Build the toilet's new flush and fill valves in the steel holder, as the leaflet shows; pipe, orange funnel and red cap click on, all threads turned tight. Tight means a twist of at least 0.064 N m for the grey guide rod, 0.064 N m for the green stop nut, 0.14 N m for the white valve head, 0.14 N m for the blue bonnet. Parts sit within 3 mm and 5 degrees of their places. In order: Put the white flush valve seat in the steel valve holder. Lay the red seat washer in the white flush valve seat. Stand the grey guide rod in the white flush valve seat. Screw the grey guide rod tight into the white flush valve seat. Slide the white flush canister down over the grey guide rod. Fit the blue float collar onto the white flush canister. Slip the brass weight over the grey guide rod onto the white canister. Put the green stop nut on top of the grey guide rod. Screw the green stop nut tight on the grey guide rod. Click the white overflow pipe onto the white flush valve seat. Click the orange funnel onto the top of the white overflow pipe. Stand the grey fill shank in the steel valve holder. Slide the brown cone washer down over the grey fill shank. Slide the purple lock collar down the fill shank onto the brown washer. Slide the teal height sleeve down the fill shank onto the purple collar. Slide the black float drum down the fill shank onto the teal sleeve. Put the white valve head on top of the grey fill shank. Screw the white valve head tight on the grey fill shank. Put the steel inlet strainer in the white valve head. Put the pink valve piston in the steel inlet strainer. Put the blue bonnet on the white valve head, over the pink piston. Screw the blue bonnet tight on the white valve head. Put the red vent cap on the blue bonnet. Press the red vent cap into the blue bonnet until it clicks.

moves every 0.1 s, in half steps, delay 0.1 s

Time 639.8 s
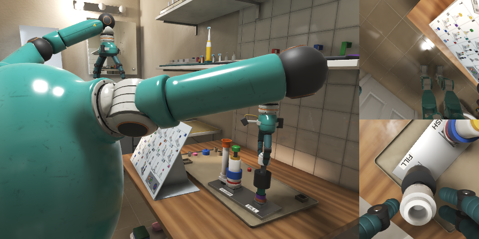C512 R569567430500600500503500600043t500470646i512530646m488530647e553499357 L416504519501600500593499464126t500575645i512426647m488426647e358479487

R502500501497388501500
R502500501499388502500
R501500503499390502500
R501498503500390500500
R499500502500388500500
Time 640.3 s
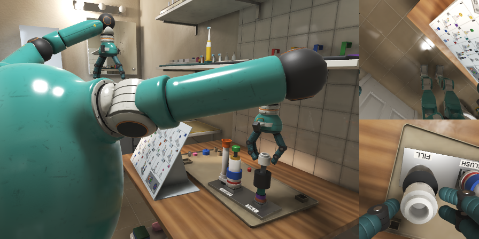C512 R570567431500600501410500543043t500470646i512530646m488530647e554500358 L416504519501600500593499464126t500575645i512426647m488426647e358479487

R499500502497390501500
R499500502497390501500
R499500502499390502500
R497500501499390502500
R497500501498390499500
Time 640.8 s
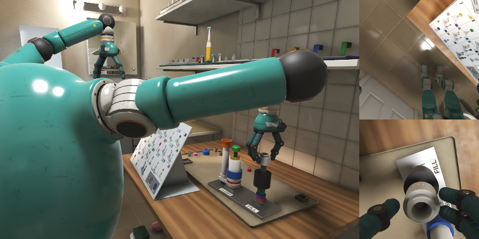C512 R569567431500600500417500444043t500470646i512530646m488530647e554500358 L416504519501600500593499464126t500575645i512426647m488426647e358479487

R497500501500396500500
R499500502499436502500e499494502
R500500500500478500500
hold
hold
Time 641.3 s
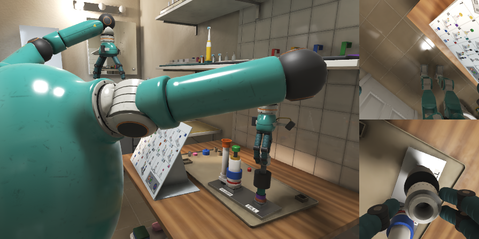C512 R569567431500600500445500416043t500470646i512530646m488530647e554499358 L416504519501600500593499464126t500575645i512426647m488426647e358479487

R500500500500504500500t500504500i500496500m500495500
R500500500500508500500t500505500i500495500
R502500501500520500500t500505500i500495500m500495500
R503500499500536500500t500505500i500495500m500495500
R501500498500566500500t500505500i500495500m500495500
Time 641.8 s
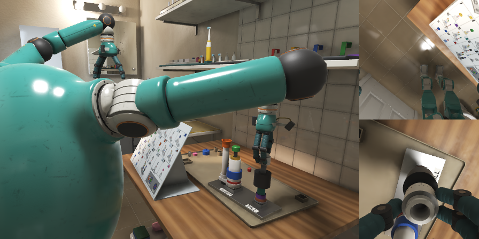C512 R569567431500600500433500426033t500475646i512525647m488524647e554500358 L416504519501600500593499464126t500575645i512426647m488426647e358479487

R501500498501596498500t500500499i500501500m500495500
R502500501501608498500t500503499i500498499m500498499
R502500501503610499500t500509497i500494498m500495498
R503500499503610499500t500513496i500490497m500493497
R502500496501610498500t500510497i500492498m500494498
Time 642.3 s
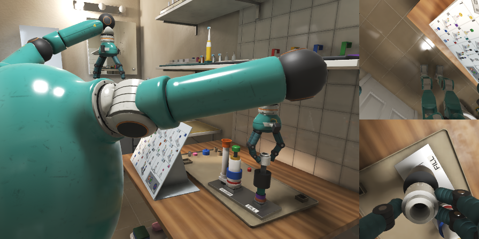C512 R570567431500600500401500515030t500476645i512525646m488522646e554500358 L416504519501600500593499464126t500575645i512426647m488426647e358479487

R501500498500610500500
R499500497503610499500
R499500497503610499500
R499500497501610498500
R498500499500610500500
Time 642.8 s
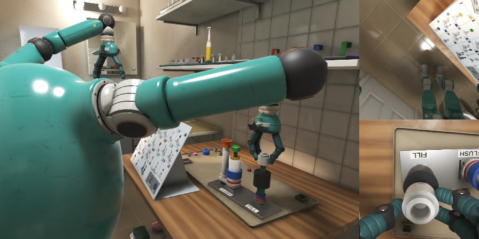C512 R569567430500600500463500593030t500476645i512525646m488522646e553499357 L416504519501600500593499464126t500575645i512426647m488426647e358479487

R498500499503610499500
R498500499501610498500
R498500499501610498500
R498500499503610499500
R498500499503610499500
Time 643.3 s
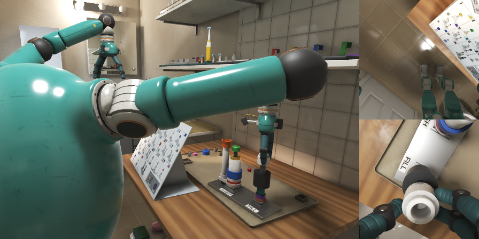C512 R569567430500600500561500579030t500476645i512525646m488522646e553499357 L416504519501600500593499464126t500575645i512426647m488426647e358479487

R497500501501610498500e499494502
R499500502501610498500
R499500502503610499500
R499500502503610499500
R499500502503610499500
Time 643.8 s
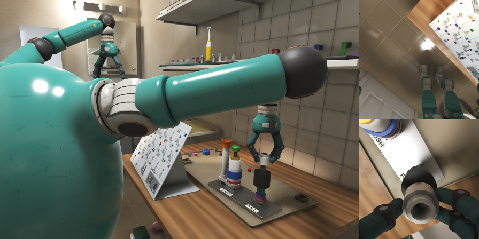C512 R569567431500600500597500477030t500476645i512525646m488522646e553499357 L416504519501600500593499464126t500575645i512426647m488426647e358479487

R499500502503610499500
R499500502500610500500
R499500502500610500500
R501500503501610498500
R502500501501604498500
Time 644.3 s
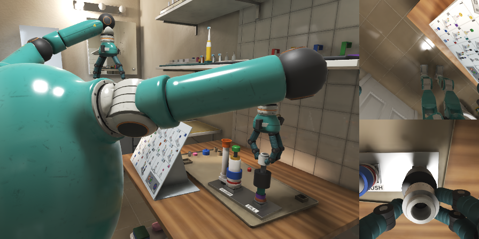C512 R569567431500600500539500408030t500476645i512525646m488522646e554499358 L416504519501600500593499464126t500575645i512426647m488426647e358479487

R500500500501564498500
R500500500500522500500
R500500500500504500500
hold
hold
